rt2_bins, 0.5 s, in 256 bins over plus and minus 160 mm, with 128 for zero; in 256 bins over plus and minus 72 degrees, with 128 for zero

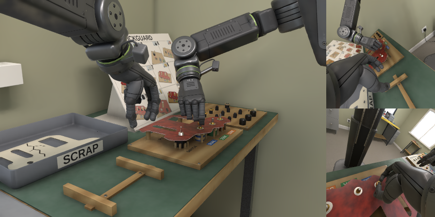R 438 -27 41, -12 -10 -99, -78 62 3, 4, tips 15 26 90, 16 49 92, 5 37 56, -8 35 50, -18 34 45. L 383 179 108, 0 0 -100, -38 92 0, 40, tips 13 -13 104, 20 -66 105, 6 -65 105, -8 -34 56, -18 -33 50. Base. Camera -68 461 273, 78 -57 -26, -59 -81 1

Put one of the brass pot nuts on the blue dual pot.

0 128 128 125 128 128 104 253 128 128 128 128 128 128 128 128 128 128 128 128 128 128 128 128 128 128 128 128 128 130 128 128 128 128 128 128 128 128 128 128 128 128 128 128 128 128 128 128
